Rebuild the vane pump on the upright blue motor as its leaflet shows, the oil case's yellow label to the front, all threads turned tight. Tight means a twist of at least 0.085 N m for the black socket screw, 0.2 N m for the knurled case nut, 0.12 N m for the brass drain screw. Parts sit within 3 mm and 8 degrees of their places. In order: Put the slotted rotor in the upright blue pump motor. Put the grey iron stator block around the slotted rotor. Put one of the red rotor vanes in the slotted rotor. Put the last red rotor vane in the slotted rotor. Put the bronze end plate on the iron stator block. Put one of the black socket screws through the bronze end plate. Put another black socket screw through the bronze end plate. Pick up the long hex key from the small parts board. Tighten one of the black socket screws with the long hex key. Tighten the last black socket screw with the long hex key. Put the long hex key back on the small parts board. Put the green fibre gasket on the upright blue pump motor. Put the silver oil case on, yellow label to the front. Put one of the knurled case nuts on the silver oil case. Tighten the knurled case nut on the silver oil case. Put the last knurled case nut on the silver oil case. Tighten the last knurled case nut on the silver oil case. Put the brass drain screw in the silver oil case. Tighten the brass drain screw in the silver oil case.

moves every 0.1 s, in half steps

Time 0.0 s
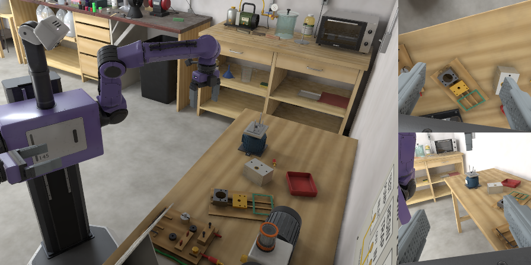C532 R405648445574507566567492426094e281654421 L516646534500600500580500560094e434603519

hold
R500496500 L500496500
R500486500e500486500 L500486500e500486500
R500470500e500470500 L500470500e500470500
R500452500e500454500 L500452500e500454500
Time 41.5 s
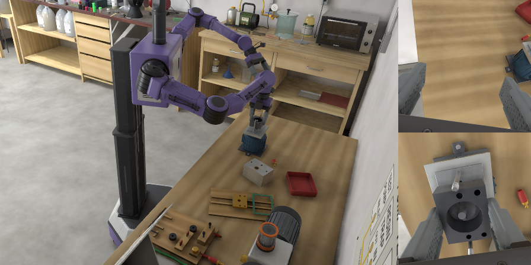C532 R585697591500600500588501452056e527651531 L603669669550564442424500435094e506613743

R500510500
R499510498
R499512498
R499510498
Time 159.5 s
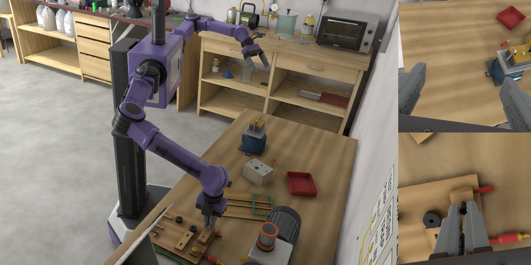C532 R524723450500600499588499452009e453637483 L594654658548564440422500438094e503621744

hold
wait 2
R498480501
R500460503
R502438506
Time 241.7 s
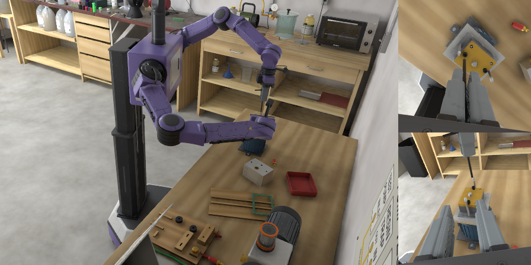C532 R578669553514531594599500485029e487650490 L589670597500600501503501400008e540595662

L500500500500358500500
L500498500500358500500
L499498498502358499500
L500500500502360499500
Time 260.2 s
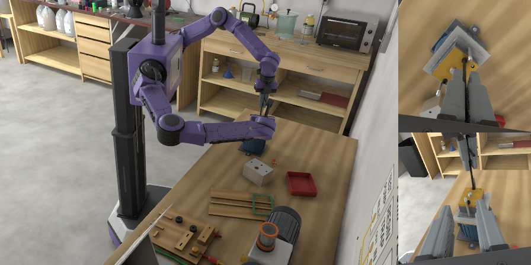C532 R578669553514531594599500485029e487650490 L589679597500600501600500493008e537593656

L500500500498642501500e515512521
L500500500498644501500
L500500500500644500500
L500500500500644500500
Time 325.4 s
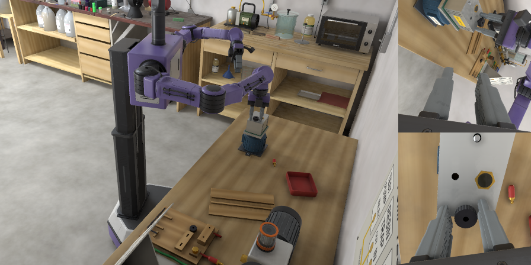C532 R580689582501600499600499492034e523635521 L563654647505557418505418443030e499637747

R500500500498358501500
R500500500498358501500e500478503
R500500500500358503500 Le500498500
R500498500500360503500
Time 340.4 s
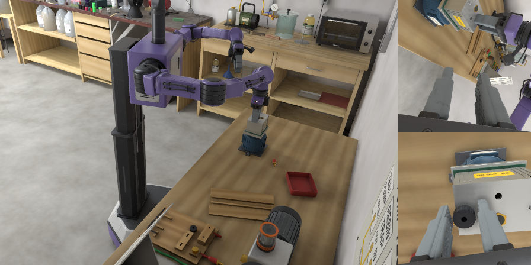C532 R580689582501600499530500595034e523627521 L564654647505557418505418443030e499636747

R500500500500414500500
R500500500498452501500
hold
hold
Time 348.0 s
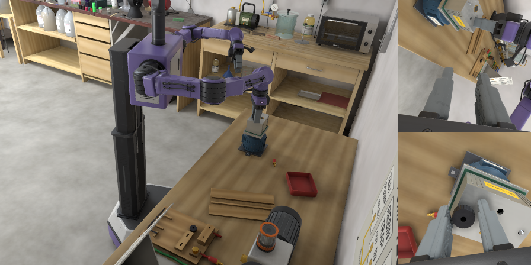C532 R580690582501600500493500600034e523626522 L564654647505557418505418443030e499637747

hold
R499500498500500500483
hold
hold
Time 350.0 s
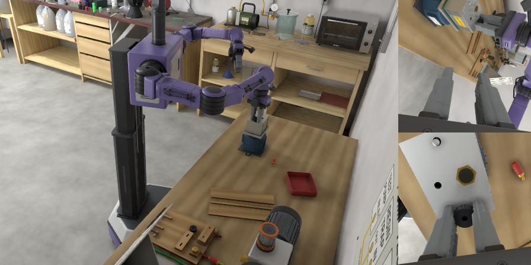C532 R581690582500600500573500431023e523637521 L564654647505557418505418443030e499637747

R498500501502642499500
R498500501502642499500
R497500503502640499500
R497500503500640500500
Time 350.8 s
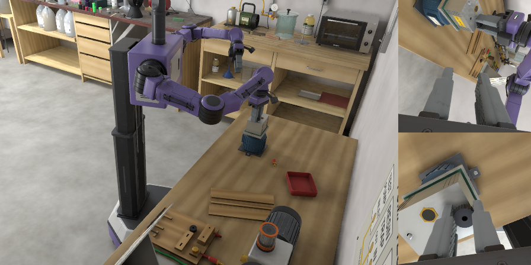C532 R581690582501600499422500437023e522647523 L564654647505557418505418443030e499636747

R497500503502640499500
R497500503502640499500
R498500504502640499500
R498500504502638499500
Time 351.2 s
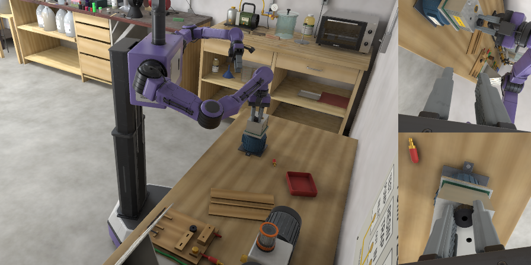C532 R580690582500600499400500505023e522653525 L564654647505557418505418443030e499636747

R500500503502624499500
R500500503502604499500
R500500503502566499500
R500500503502532499511
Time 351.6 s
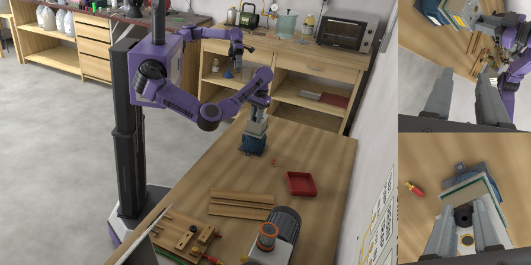C532 R580690582500600499431501573023e522657527 L564654647505557418505418443030e499636747

hold
hold
hold
R500500500502494499500
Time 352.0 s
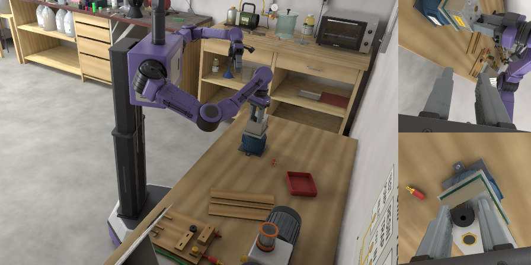C532 R580690582500600499434501576034e522658527 L563654647505557418505418443030e499636747

R499500498500470500500
R499500498500438500500
R500500500500402500500
R500500500500378500500
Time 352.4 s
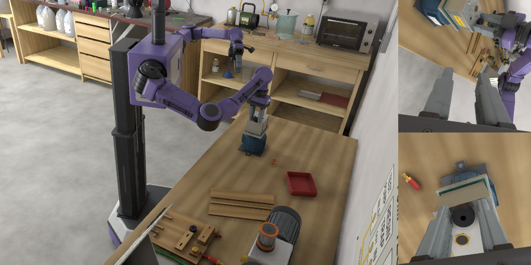C532 R580690582500600500415500552034e522656526 L563654647505557418505418443030e499636747

R500500500500364500500e503474487
R499500498498360501500
R500498500500358500500
R502498499500358500500
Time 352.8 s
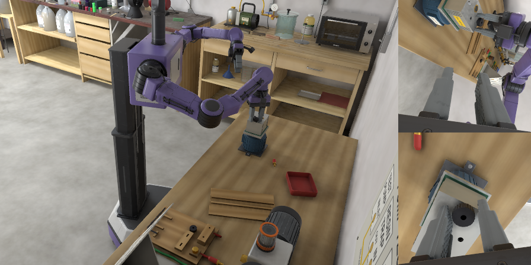C532 R580690582500600499401500483034e522651524 L564654647505557418505418443030e499637747

R500500500500360500500
R500500500500360500500
R500500500500360500500
R500498500500358500500e500474494
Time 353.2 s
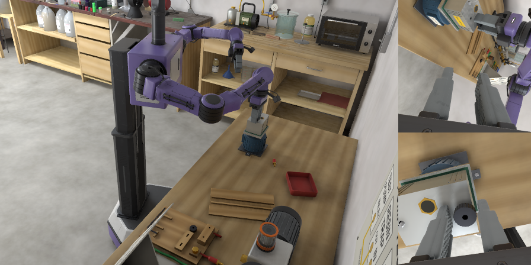C532 R580690582500600500457500410034e523644522 L564654647505557418505418443030e499637747

R499498498498358501500
R499500498498360501500
R500500500500360500500
R500500500500360500500
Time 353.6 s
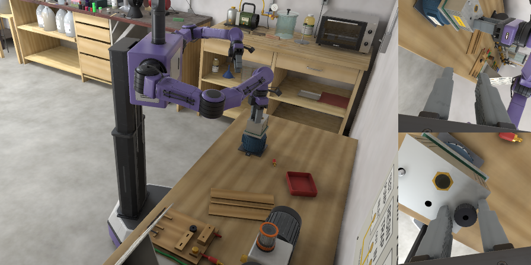C532 R580690582500600499530499405034e523639521 L564654647505557418505418443030e499636747

R500498500500358500500
R500498500500358500500e502474499
R500500500498360501500
R500500500498360501500
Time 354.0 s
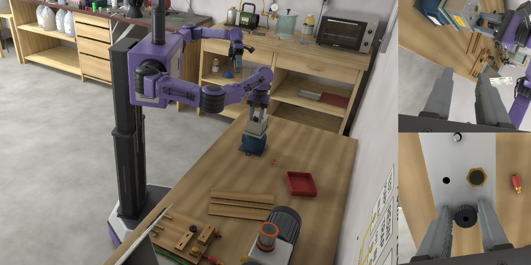C532 R580690582501600499595499470034e523634521 L563654647505557418505418443030e499637747

R500498500498360501500e499482498
R500498500501358502500 Le500500500
R499500498501358502500
R499502498498358501500
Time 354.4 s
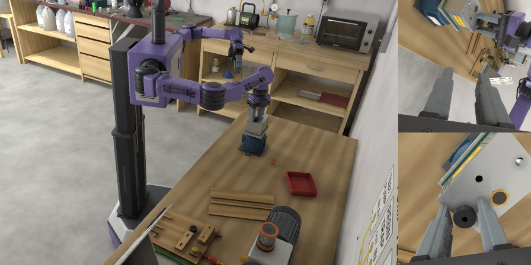C532 R580690582500600500586500551034e523632521 L563654647505557418505418443030e499637747

R500498500498360501500
R501500502498362501500
R500500500500376500500
R499500498500396500500
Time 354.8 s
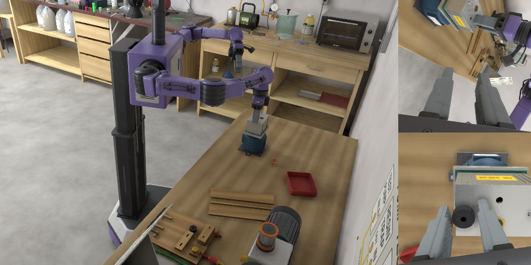C532 R580690582500600499529501596034e523627522 L564654647505557418505418443030e499637747

R499498498500434500500
hold
hold
hold
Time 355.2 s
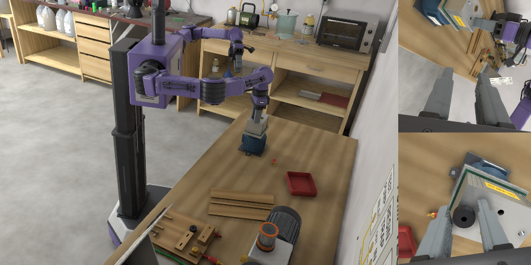C532 R580690582500600500491501600034e523626522 L564654647505557418505418443030e499637747

R500500500500500500500
hold
hold
R500500500500500500466
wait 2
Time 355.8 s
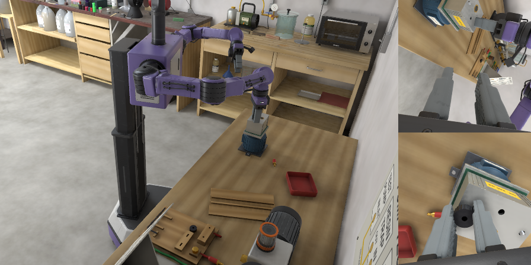C532 R580690582501600499491501600024e523626522 L564654647505557418505418443030e499637747

hold
R498500501500504500500
R498500501500528500500
R498500501500560500500
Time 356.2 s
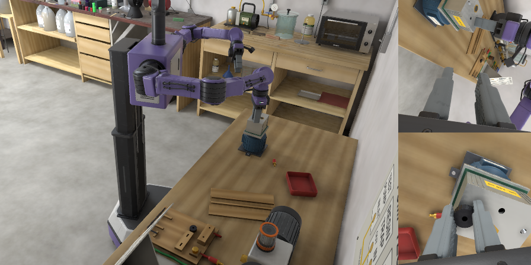C532 R580690582501600499500501600023e523626522 L564654647505557418505418443030e499637747

R498500501500594500500
R500500503502616499500
R498500501502628499500e500522497
R498500501502632499500
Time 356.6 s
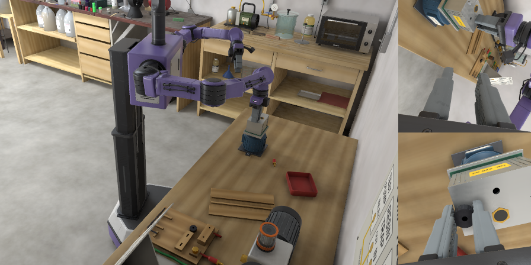C532 R580690582500600499555501584023e523628522 L564654647505557418505418443030e499637747

R498500501502634499500
R498500501502634499500
R498500501502634499500e502530496
R498500501502634499500
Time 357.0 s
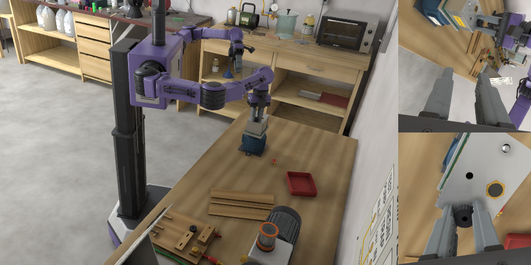C532 R580690582500600499600500509023e523631521 L564654647505557418505418443030e499637747

R498500501502634499500
R498500501502634499500
R498500501500634497500
R498500501500632497500
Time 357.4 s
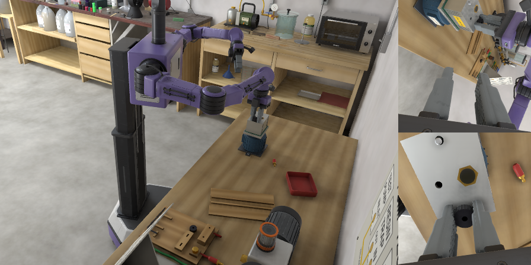C532 R581690582499600499575500434023e523636521 L564654647505557418505418443030e499636747

R498500501500632497500
R498500501500632497500e498534501
R498500501500634497500
R498500501500634497500
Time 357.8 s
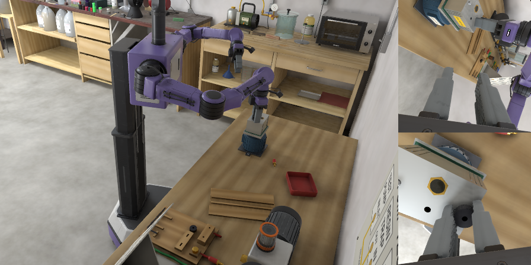C532 R581690582500600499506499400023e523641522 L564654647505557418505418443030e499637747

R497500503500634497500
R497500503500630497500
R497500503502616499500
R497500503502600499500
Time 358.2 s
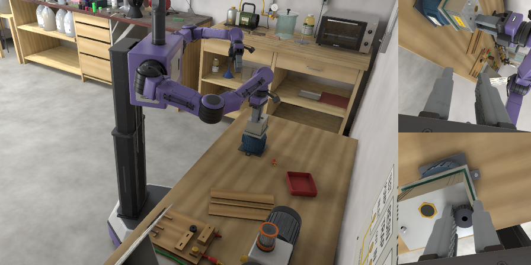C532 R581690582501600499436500423023e523645522 L564654647505557418505418443030e499637747

R497500503502582499500
R497500503502568499500
R497500503502556499500
R497500503502548499500
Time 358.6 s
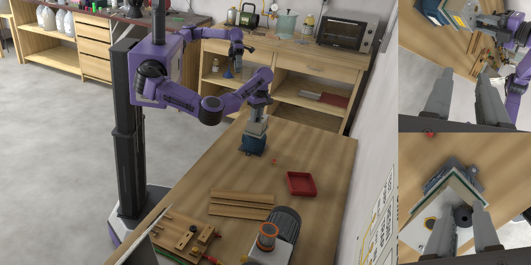C532 R581690582501600499411500455023e522648523 L564654647505557418505418443030e499637747

R497500503502532499500e498516504
hold
hold
hold
hold
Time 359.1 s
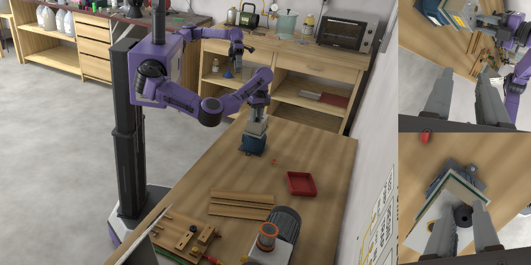C532 R580690582501600499406500465023e522649523 L564654647505557418505418443030e499636747

R498500504501512502500
R498500504503522500500
R497500503502532499500
R497500503502532499500
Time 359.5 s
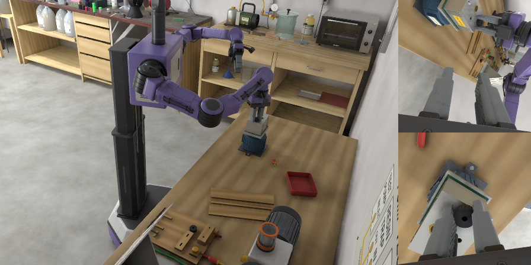C532 R580690582501600499403500475023e522650524 L564654647505557418505418443030e499636747

R497500503500524500500
hold
hold
hold
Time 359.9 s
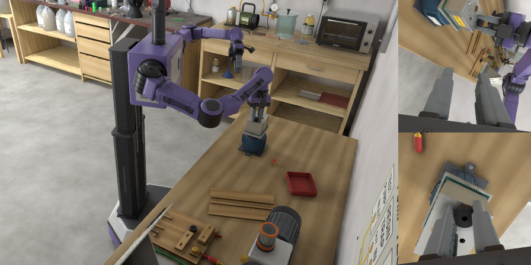C532 R580690582501600499401500485023e522651524 L564654647505557418505418443030e499636747

R498500504501510502500
R498500504501518502500
hold
R497500503502510499500
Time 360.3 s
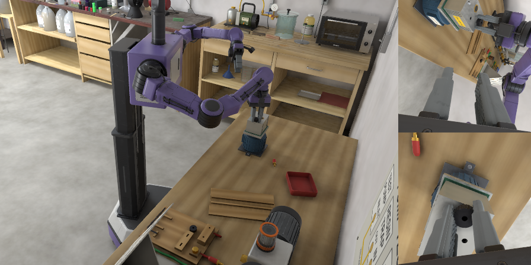C532 R580690582500600499400500492023e522651524 L564654647505557418505418443030e499636747

hold
hold
hold
R498498501500500500500
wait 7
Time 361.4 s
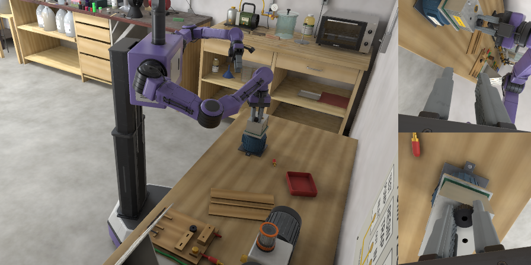C532 R580690582501600499400500493023e522651524 L564654647505557418505418443030e499636747

R498500501500500500511
hold
R500500500
hold
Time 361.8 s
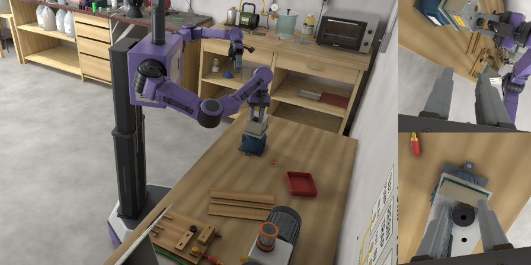C532 R580690582501600499400500493034e522651524 L563654647505557418505418443030e499636747

hold
hold
hold
R500480500
R499460498
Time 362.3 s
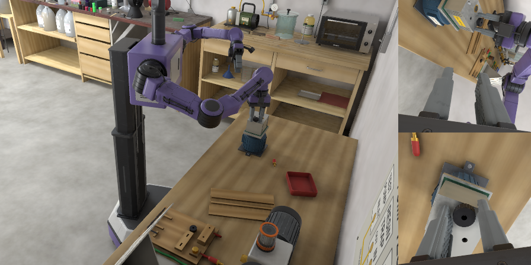C532 R580689582500600499400500493034e522651524 L563654647505557418505418443030e499636747

R493444488500494500500
R482442473500486500500
R468452443501470502500
R455462418500456500506
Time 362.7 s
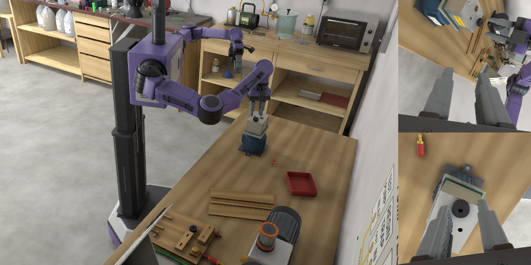C532 R578680578501600499401501486034e521645520 L564654647505557418505418443030e499636747

R444472396501446502500
R437476388500440500500
R435480382501438502500
R435484382498438501500
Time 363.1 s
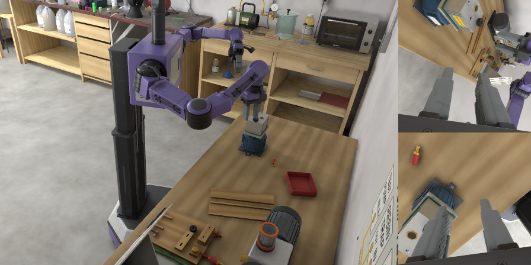C532 R568675560501600500411501454040e509641503 L564654647505557418505418443030e499636747

R435492382498438501500
R435502382498436501500
R435516382500436503500
R435528382500438503500e385496447
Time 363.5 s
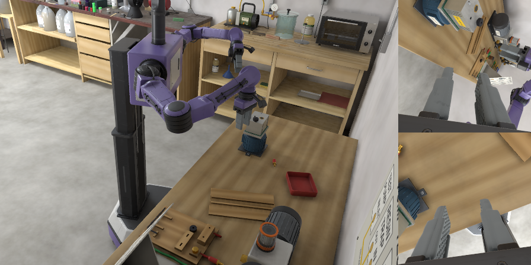C532 R558675542502600500431501427040e490638490 L564654647505557418505418443030e499636747

R436540387500440503500
R439550390498442501500
R441556393500442500500
R442560394500444500500
